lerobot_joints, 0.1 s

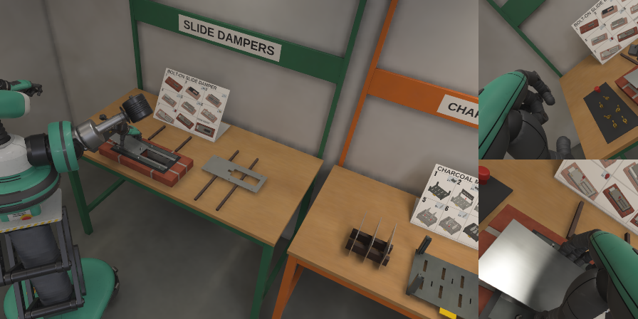R joints -4 114 -27 122 40 -42 116, 407 -463 71, 9 10 -99, 66 -75 -2, 77, tips 15 0 124, 21 93 125, 4 92 125, -12 94 122, -28 89 109. L joints 70 16 -42 119 55 -85 25, 422 -91 370, 20 -28 -94, -56 76 -34, 28, tips 16 -17 107, 16 -77 108, 6 -43 74, -10 -40 66, -22 -39 59. Torso joints 270. Base. Camera -1265 -353 1397, 69 -31 -66, -34 -94 8
{"right_j1.pos": -4.1, "right_j2.pos": 113.8, "right_j3.pos": -27.2, "right_j4.pos": 121.6, "right_j5.pos": 40.4, "right_j6.pos": -42.4, "right_j7.pos": 116.5, "right_grip.pos": 81, "right_thumb_x.pos": 15.3, "right_thumb_y.pos": 0.1, "right_thumb_z.pos": 124.4, "right_index_x.pos": 20.7, "right_index_y.pos": 92.8, "right_index_z.pos": 125.3, "right_middle_x.pos": 3.6, "right_middle_y.pos": 92.1, "right_middle_z.pos": 125.2, "right_ring_x.pos": -12.3, "right_ring_y.pos": 93.7, "right_ring_z.pos": 121.7, "right_little_x.pos": -27.8, "right_little_y.pos": 89.2, "right_little_z.pos": 108.9, "left_j1.pos": 70.3, "left_j2.pos": 16.3, "left_j3.pos": -42.4, "left_j4.pos": 118.9, "left_j5.pos": 54.6, "left_j6.pos": -84.8, "left_j7.pos": 24.6, "left_grip.pos": 30, "left_thumb_x.pos": 16.0, "left_thumb_y.pos": -16.8, "left_thumb_z.pos": 106.6, "left_index_x.pos": 16.1, "left_index_y.pos": -77.0, "left_index_z.pos": 108.1, "left_middle_x.pos": 6.5, "left_middle_y.pos": -43.4, "left_middle_z.pos": 73.7, "left_ring_x.pos": -9.8, "left_ring_y.pos": -40.0, "left_ring_z.pos": 65.8, "left_little_x.pos": -21.6, "left_little_y.pos": -38.7, "left_little_z.pos": 59.4, "t1.pos": 269.7, "forward.pos": 0.0, "left.pos": 0.0, "turn_left.pos": 0.0}

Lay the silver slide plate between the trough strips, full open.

{"right_j1.pos": -4.2, "right_j2.pos": 113.7, "right_j3.pos": -27.2, "right_j4.pos": 121.4, "right_j5.pos": 40.5, "right_j6.pos": -42.3, "right_j7.pos": 116.3, "right_grip.pos": 67, "right_thumb_x.pos": 15.3, "right_thumb_y.pos": 1.1, "right_thumb_z.pos": 124.3, "right_index_x.pos": 20.7, "right_index_y.pos": 91.8, "right_index_z.pos": 125.3, "right_middle_x.pos": 3.6, "right_middle_y.pos": 91.0, "right_middle_z.pos": 125.1, "right_ring_x.pos": -12.3, "right_ring_y.pos": 93.7, "right_ring_z.pos": 122.7, "right_little_x.pos": -27.8, "right_little_y.pos": 90.0, "right_little_z.pos": 109.2, "left_j1.pos": 70.3, "left_j2.pos": 16.3, "left_j3.pos": -42.4, "left_j4.pos": 118.9, "left_j5.pos": 54.6, "left_j6.pos": -84.8, "left_j7.pos": 24.6, "left_grip.pos": 30, "left_thumb_x.pos": 15.9, "left_thumb_y.pos": -16.3, "left_thumb_z.pos": 106.3, "left_index_x.pos": 16.1, "left_index_y.pos": -77.1, "left_index_z.pos": 108.1, "left_middle_x.pos": 6.5, "left_middle_y.pos": -44.0, "left_middle_z.pos": 73.1, "left_ring_x.pos": -9.8, "left_ring_y.pos": -39.9, "left_ring_z.pos": 65.4, "left_little_x.pos": -21.4, "left_little_y.pos": -38.8, "left_little_z.pos": 59.5, "t1.pos": 269.7, "forward.pos": 0.0, "left.pos": 0.0, "turn_left.pos": 0.0}
